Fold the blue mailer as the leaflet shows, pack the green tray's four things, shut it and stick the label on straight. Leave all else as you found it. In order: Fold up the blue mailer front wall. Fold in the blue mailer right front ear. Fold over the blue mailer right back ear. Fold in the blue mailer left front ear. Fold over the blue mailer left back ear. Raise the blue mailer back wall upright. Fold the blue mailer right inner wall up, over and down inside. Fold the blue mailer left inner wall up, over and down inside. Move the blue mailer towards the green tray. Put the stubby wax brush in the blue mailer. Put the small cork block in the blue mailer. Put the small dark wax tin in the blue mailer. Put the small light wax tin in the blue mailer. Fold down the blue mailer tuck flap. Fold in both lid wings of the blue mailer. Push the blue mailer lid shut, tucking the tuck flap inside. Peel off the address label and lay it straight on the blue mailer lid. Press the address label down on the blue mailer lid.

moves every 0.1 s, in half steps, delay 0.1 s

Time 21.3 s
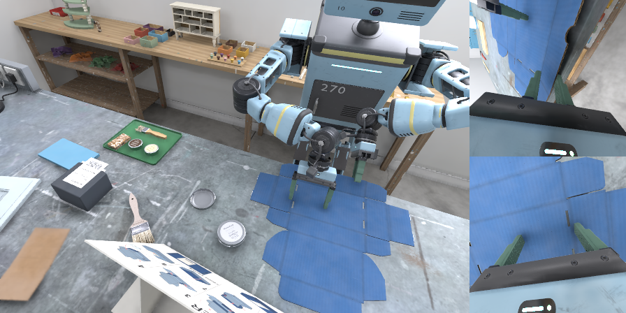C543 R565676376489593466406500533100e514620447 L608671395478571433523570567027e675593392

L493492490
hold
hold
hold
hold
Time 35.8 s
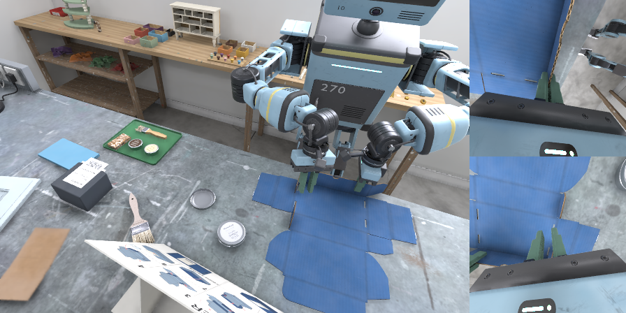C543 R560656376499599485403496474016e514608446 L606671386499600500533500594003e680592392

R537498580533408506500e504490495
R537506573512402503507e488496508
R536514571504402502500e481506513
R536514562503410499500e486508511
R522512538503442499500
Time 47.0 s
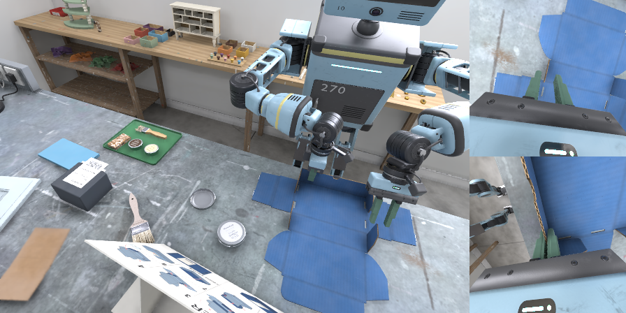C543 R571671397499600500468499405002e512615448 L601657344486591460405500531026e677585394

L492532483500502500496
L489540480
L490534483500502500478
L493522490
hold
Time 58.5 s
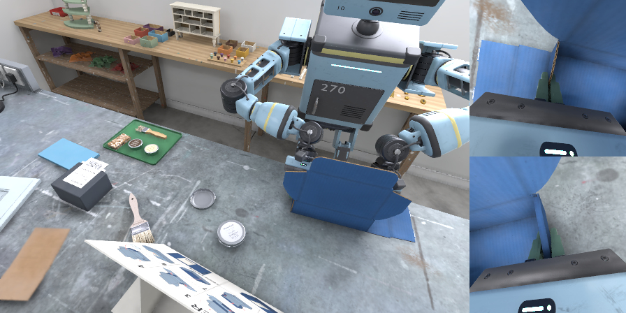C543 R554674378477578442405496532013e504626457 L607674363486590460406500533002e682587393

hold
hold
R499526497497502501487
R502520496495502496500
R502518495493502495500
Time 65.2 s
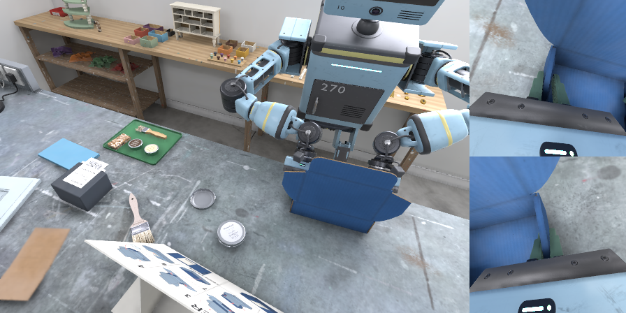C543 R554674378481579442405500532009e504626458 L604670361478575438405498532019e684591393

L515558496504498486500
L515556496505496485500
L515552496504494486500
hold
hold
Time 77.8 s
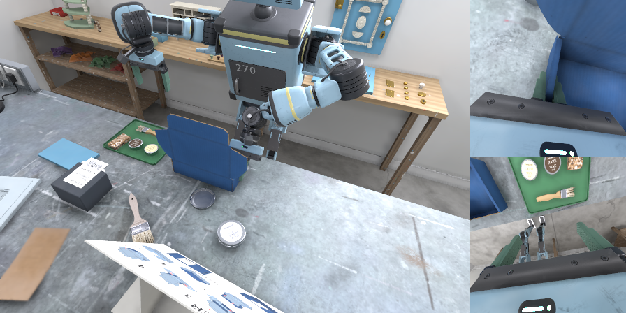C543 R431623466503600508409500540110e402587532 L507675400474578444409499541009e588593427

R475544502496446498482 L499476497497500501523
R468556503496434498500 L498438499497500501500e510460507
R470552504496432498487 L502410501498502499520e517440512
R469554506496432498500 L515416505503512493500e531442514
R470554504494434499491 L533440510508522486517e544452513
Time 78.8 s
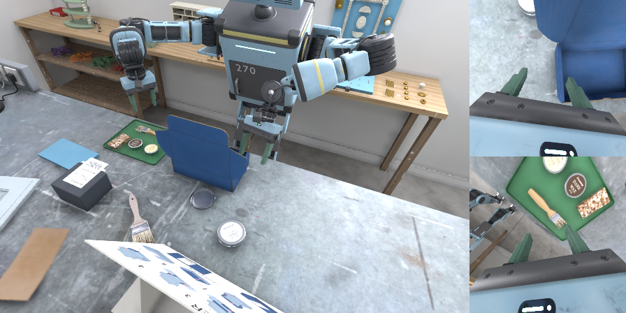C543 R416649468500600503424502435058e397601542 L521651404475589461429510570085e609575433

R473550506496438498500 L562478519516542474518
R483532503498460499500 L560478518516542474500
R494510499 L554480515515538476500
L537486510509524484500
L516494503503510493500
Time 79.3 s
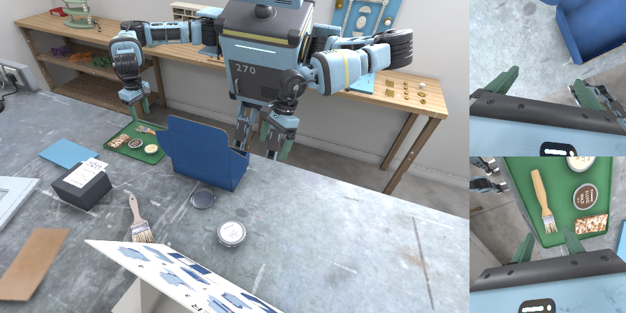C543 R411658468500600500452500412056e396604545 L537646408484597482461511591110e619574436

hold
hold
L500500500
hold
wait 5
R501530498500498500497
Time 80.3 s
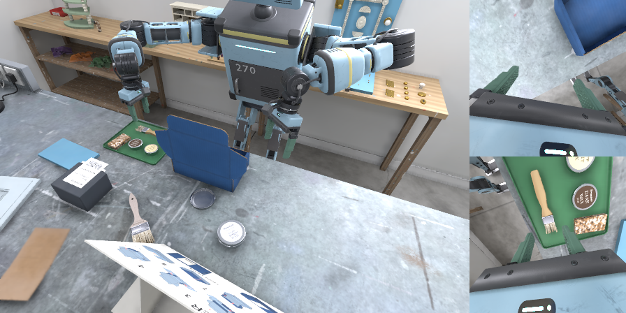C543 R411658468500600500452500412056e396604545 L538645408486597482463511592110e619574436

R502556496
R502564496 L500500500
R501556498
R500548500
R500540500
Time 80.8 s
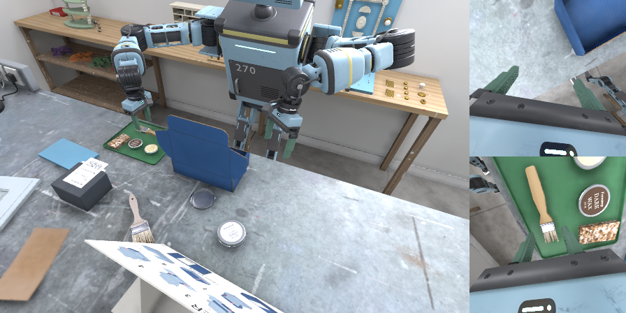C543 R412670468500600500453500412053e396608544 L538645408486597482463511592110e619574436

R500524500
hold
hold
R500498500500500500470
hold
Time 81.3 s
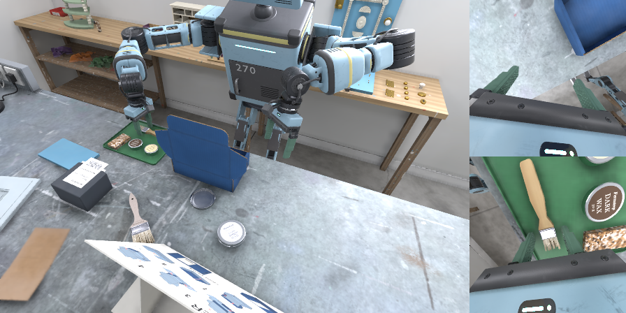C543 R412675468500600500453500412053e396610544 L538645408486597482463511592110e619574436

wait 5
R500500500500500500490
hold
hold
hold
hold
R504468495
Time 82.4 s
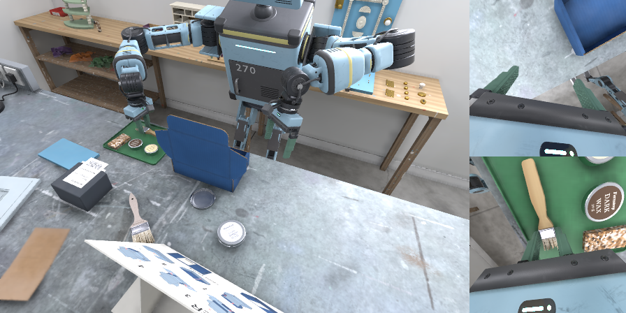C543 R412675468500600500453500412030e396610544 L538645408486597482463511592110e619574436

R515436491e500472496
R544430474500498500500e506468472
R573444458500496500500e514476443
R590452446e522482426
R593458443500498500500e528482421
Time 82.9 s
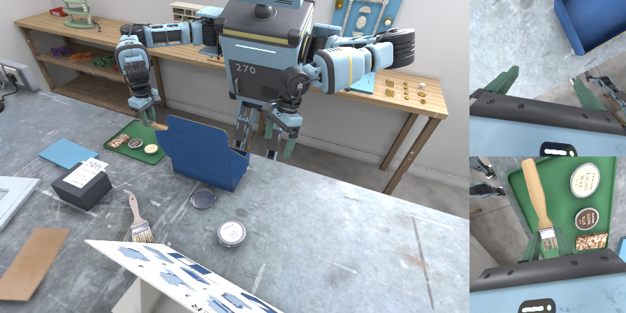C543 R426660460500600500454500411030e399604533 L538645408486597482463511592110e619574436

R593466443500498500500 L500498500500502500500
R598476443500496500500
R601490440
R600496437500498500500e554494417
R599500439e562494418 Le497494501
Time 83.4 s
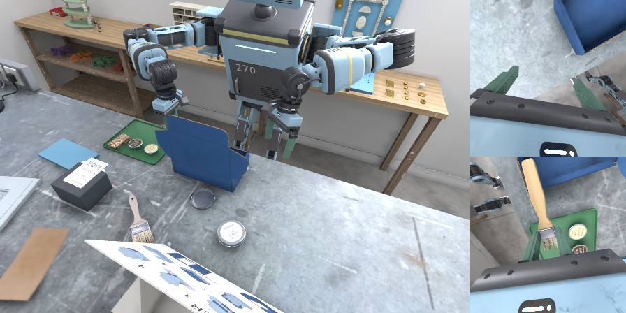C543 R450655446500600500456500410030e408602515 L538645408486597482464511593110e619574436

R601500440498496499500e570496421
R601500440e578498423
R601504440500496500500e582500429
R599500439e588500434
R590498444498498499500e586500444
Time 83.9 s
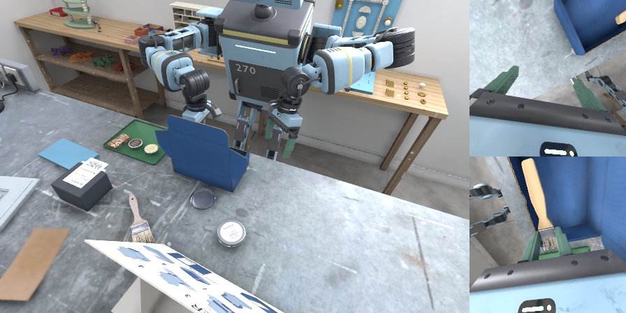C543 R480655428500600501459501409030e433601490 L538645408486597483464511593110e619574436

R557498466
R523500488
R502500496
R498500499
hold
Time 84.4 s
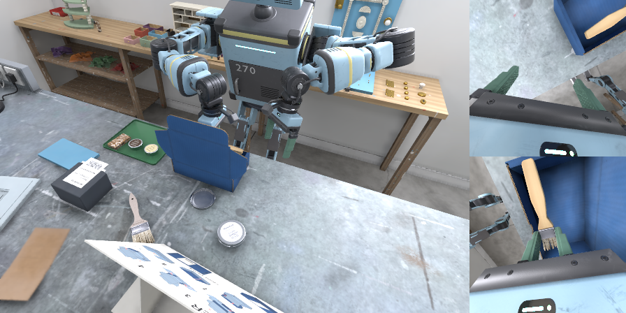C543 R487655424500600500460500409030e441601486 L538645408486597482464511593110e619574436

hold
R499530502
R501562503
R501580503
R500578500
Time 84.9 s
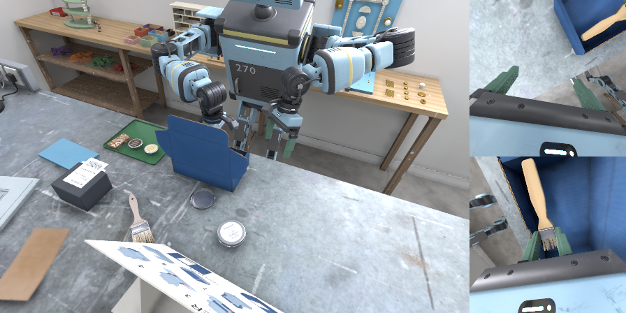C543 R488665424500600500460500409030e440607486 L538645408486597483464511593110e619574436

R500562500e502526501
R500542500
R500520500
hold
R500500500
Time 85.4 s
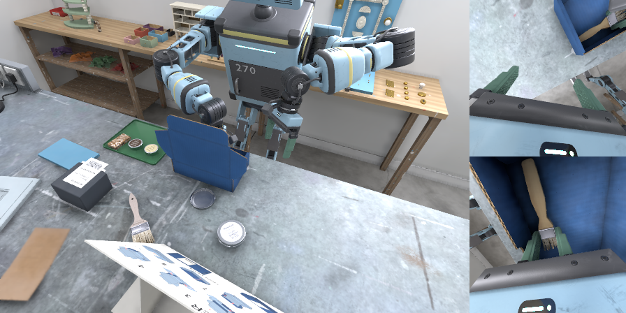C543 R488675424500600500460500408030e441612486 L538645408486597482464511593110e619573436

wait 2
R500500500502500501510
R500500500500500500507
hold
R500500500500500500500
R500478500
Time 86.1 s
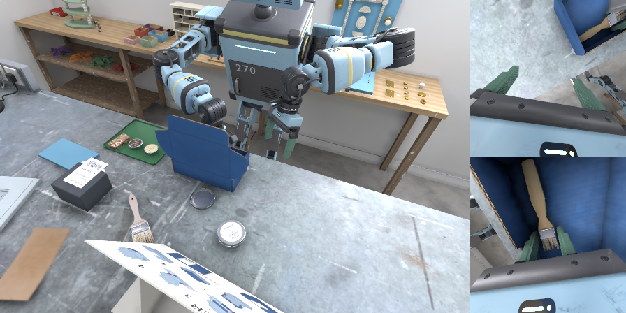C543 R488676424500600500460500408037e441612486 L538645408486597483464511593110e619574436

R501438503
R498408504
R494404508
R465426515498516499506e464456521
R419460525496544498500
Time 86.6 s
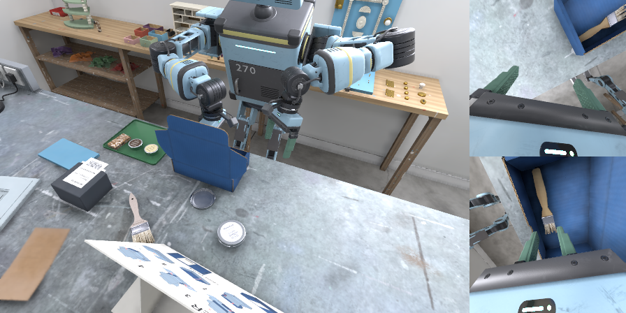C543 R485656426500600499456499410039e437602488 L538645408485597483464511593110e619574436

R384482534495562498508
R372490537493566497500
R372492537493566497506e419496575
R374496538495566498500e428496578
R375498536494566499500e437498579
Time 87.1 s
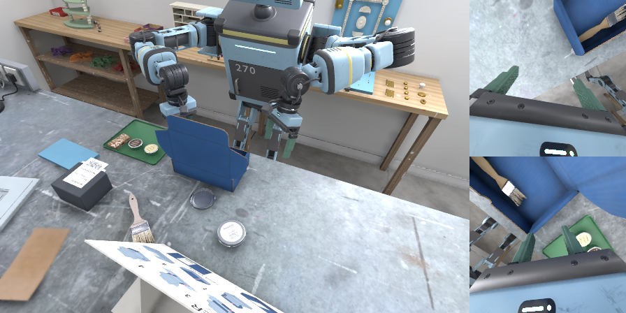C543 R452652435500600492413496451053e414600507 L538645408485597482464511593110e619573436

R374506538494564499500e444504578
R374506538495562498504e452506575
R376508537493562497500e459508574
R378512538492562499500e466510572
R378514538494562499500e474508565
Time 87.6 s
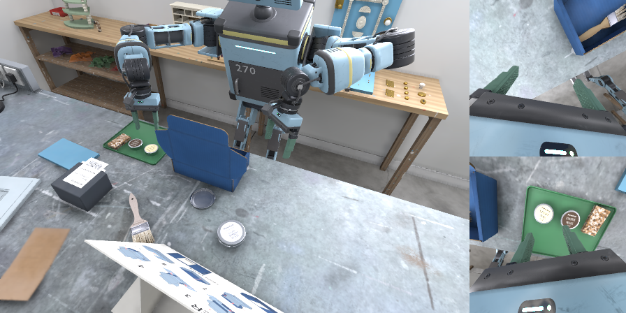C543 R418654445496599487400497509057e401602528 L538645408486597482464511593110e619574436

R381516537495560498500e479508556
R385518537495558498500e483510549
R411510528496546500500
R452506514497524501500
R486500502498508499500
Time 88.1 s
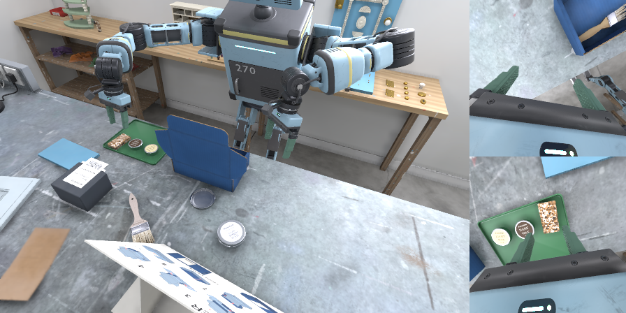C543 R393658452491599485413500550057e397604538 L538645408486597483464511593110e619574436

hold
R500500500
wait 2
R497528492
R491554485499500502497
R491562485
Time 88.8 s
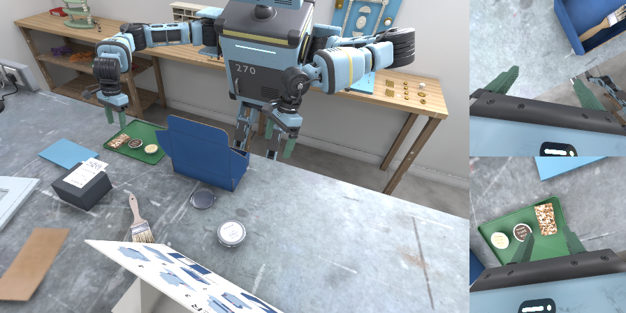C543 R392662452491598485414500551057e398606537 L538645408486597482464511593110e619574436

R494554489500500500500
R498548495
R499540497
R499524502
hold
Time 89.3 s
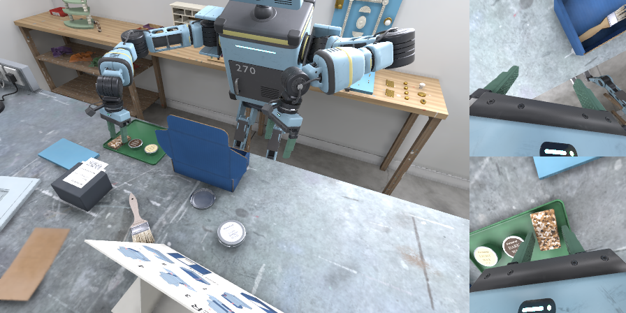C543 R391674449491598485414500551054e399611535 L538645408486597482464511593110e619574436

R500500500
R500498500500500500484
hold
R500500500
hold
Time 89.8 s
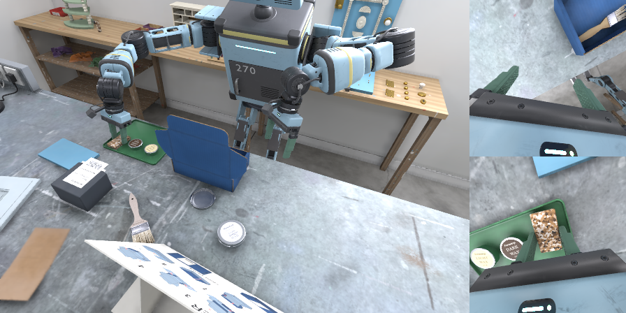C543 R391675450491598485414500551044e398611535 L538645408486597482464511593110e619574436

hold
hold
R505468498500500500490e499480502
R518438493
R551436479500498500500
R584458467502496501500
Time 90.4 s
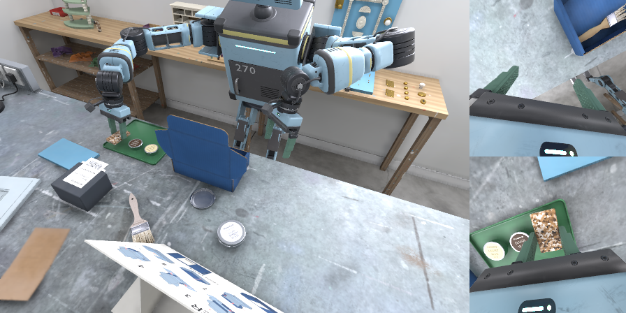C543 R396665448491598485414500550044e399607534 L538645409486597482464511593110e619573436

R602466458502496501500
R609468456500496500500e522482444
R609468456e527480444
R609470456500496500500e532482438
R609476452e541486433
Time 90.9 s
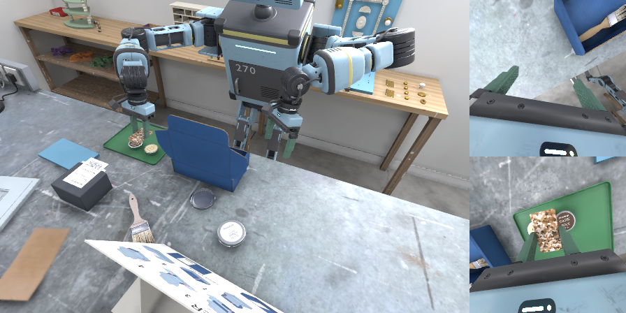C543 R424656436491598484412500548044e405603519 L538645408486597482464511593110e619573436

R611486453501496498500e546492431
R609486447498496499500e553492429
R608500449500496500500e558498427
R609498447500496500500e567498427
R609500447500496500500e575498430
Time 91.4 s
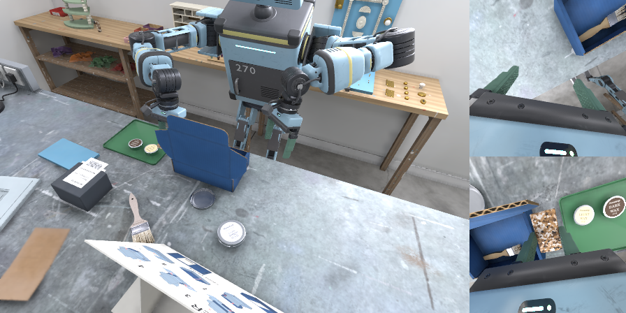C543 R454654423492599485410500544044e421601500 L538645408486597483464511593110e619574436

R609498446498496499500e582498433
R609500446498496499500e589500437
R609500447500496500500e598502443
R609500447e607502447
R606500448498496499500e610502455
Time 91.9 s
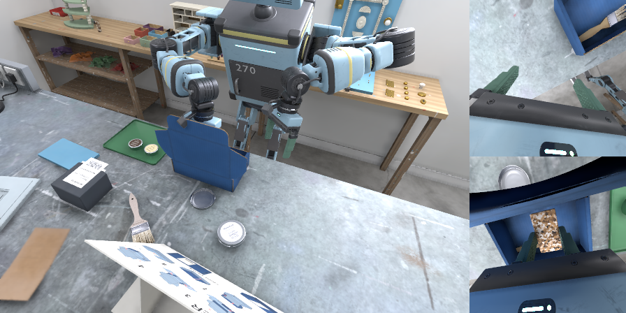C543 R481654411493599485409500542044e440601486 L538645408486597482464511593110e619573436

R595502453e608502464
R562498468
R525500487
hold
hold
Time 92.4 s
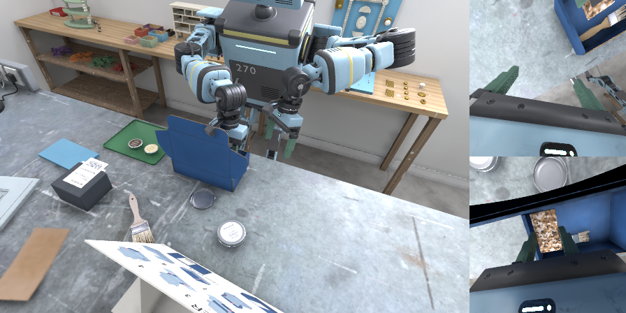C543 R498654403493598484409500540044e462601479 L538645408486597483464511593110e619573436

hold
hold
R501532503
R498562504
R498582504
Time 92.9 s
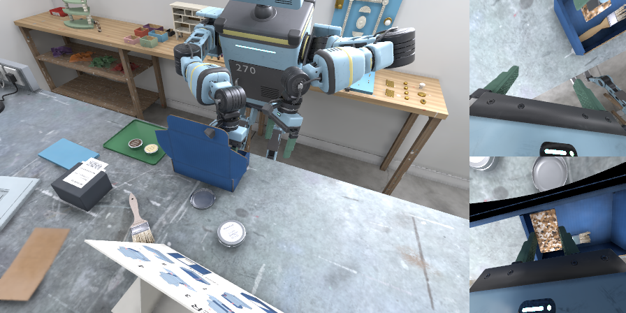C543 R498659403493599484409500540044e462603479 L538645408486597482464511593110e619573436

R497578501
R500564500
R500542500
R500520500
R500508500
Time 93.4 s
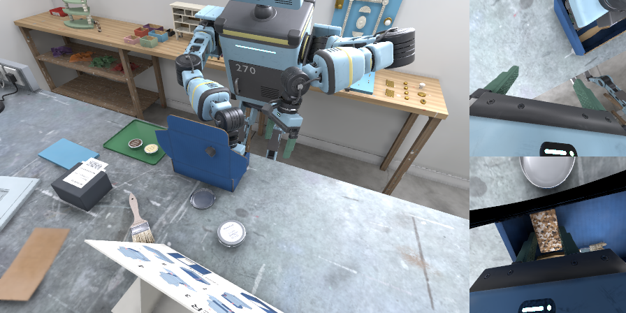C543 R497675403493598484409500540044e462613479 L538645408486597482464511593110e619573436

hold
hold
R500502500502500501510
R500502500500500500507
hold
hold
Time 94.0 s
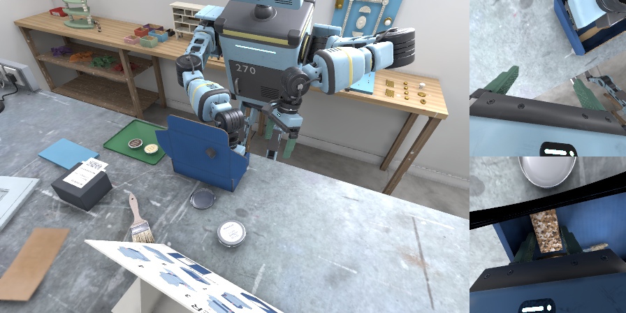C543 R497675403493598484409500540051e462613479 L538645408486597483464511593110e619574436

R502478501
R503440503e495460498
R500412504
R495406507
R471430520502504501504
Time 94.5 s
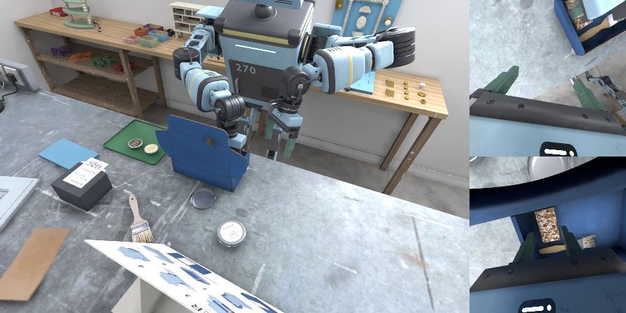C543 R497662404493598484409501540051e461607479 L538645408486597482464511593110e619573436

R430458535502510501500
R398482547500516500504e393484538
R384492554500518500500e389488547 L497500501
R381494557500518500504e394494556
R383496557500518500500e403498560
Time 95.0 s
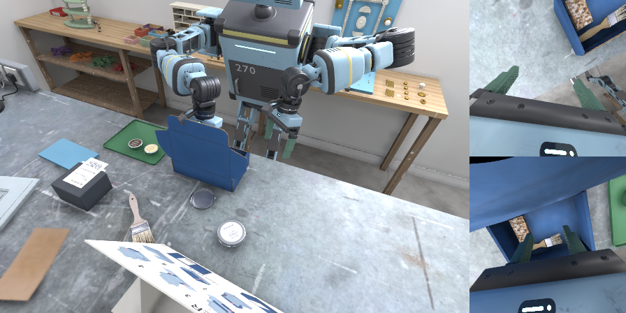C543 R475653415491598485414500551062e440600486 L538645408486597483464511593110e619574436

R383496557503518499504e412498566
R382496555503516499500e423498566
R382494555500516500503e427498571
R384496556500518500500e435500574
R385504556502524501503e444504572
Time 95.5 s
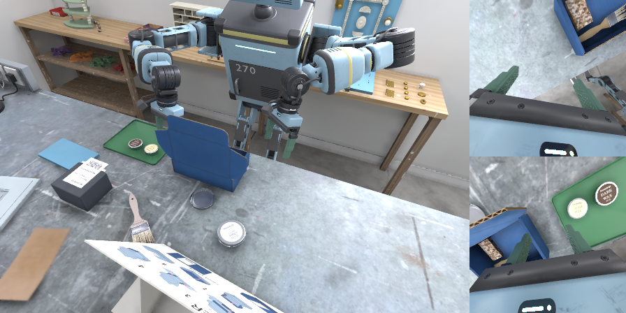C543 R443652429489598486423500564069e416600505 L538645408486597483464511593110e619573436

R390510556502534501500e453506567
R393524558502544501503e458512565
R399528556500548500500e465512559
R424522543500540500500
R462514522500522500500
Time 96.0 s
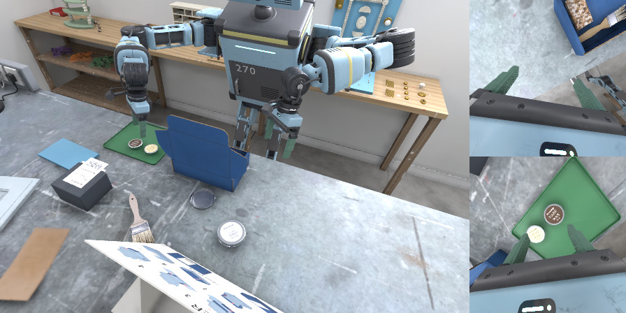C543 R413657445485598492453500588075e402603525 L538645409486597483464511593110e619574436

R489504506
hold
hold
hold
R493528495500500500496
R486554492500500500495
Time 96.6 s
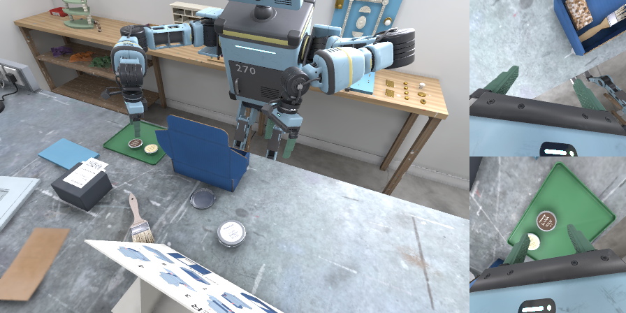C543 R411658445484598492455500589075e402604526 L538645408486597482464511593110e619574436

R485562494
R491552496
R496548498
R498540499
R500524500
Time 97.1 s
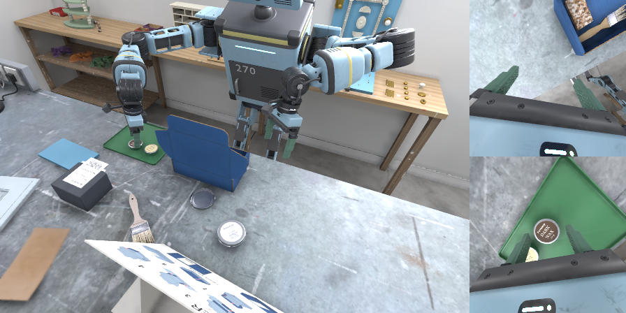C543 R409673444485598492455500590070e403610524 L538645408486597482464511593110e619574436

hold
hold
R500500500500500500478
hold
hold
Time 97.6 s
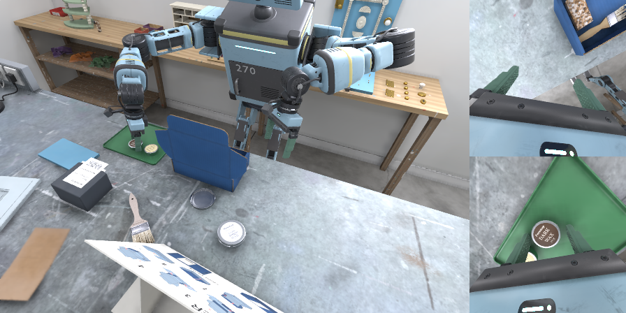C543 R409675444484598492455500590057e403611524 L538645408486597482464511593110e619574436

hold
hold
R500500500500500500494
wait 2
R506466496e502478496
R519436491500496500500
R554434478500482500500
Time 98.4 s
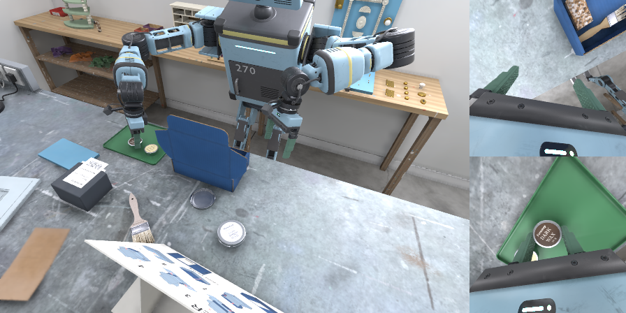C543 R410668443485598491454501589052e403607524 L538645408485597482464511593110e619573436

R587458466502470501500
R605464455500466500500e531482446
R611466453500464500500e537480442
R612468455500464500500e542482440
R612470455500464500500e546486441
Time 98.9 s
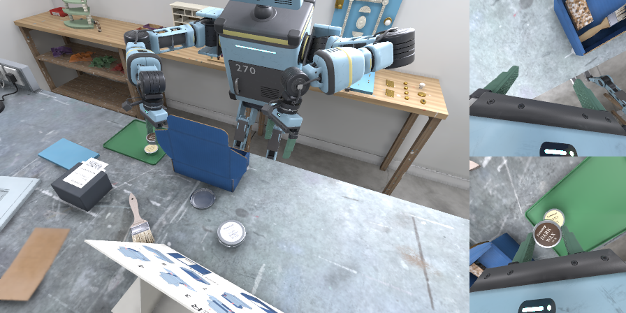C543 R437658433487598488430500571052e411602510 L538645408486597483464511593110e619574436

R612476453500462500500e553490438
R612486453500462500500e560494439
R610492455498464499500e563496441
R601500459498468499500e564500445
R566500474500480500500
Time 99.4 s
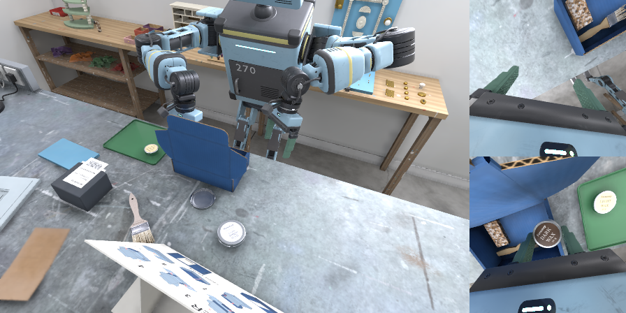C543 R467654421492598484410500544052e428601494 L538645408486597483464511593110e619573436

R527498488500490500500
R503500497
hold
hold
hold
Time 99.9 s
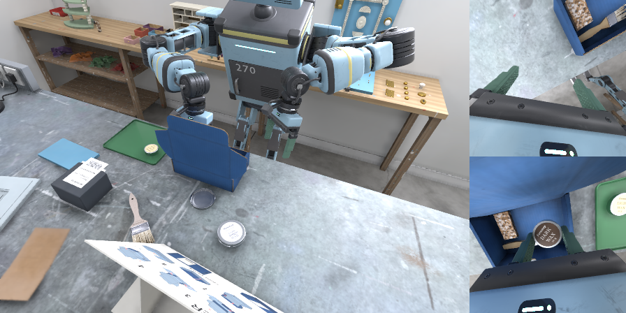C543 R470654420493598484408500540052e430601492 L538645408486597482464511593110e619573436

R499530502
R498562504
R497582503
R498578499
R500564500
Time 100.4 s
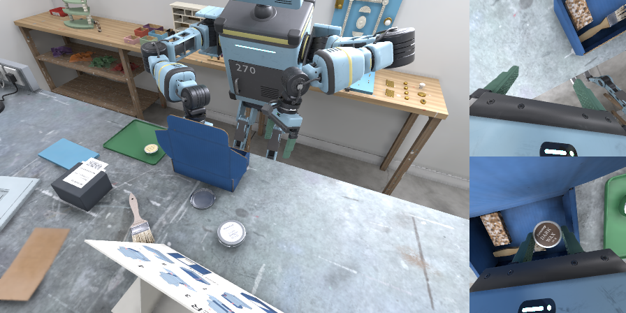C543 R470669420493598484408500540052e430609492 L538645408486597483464511593110e619573436

R500540500e503514499
R500520500
R500508500
hold
hold
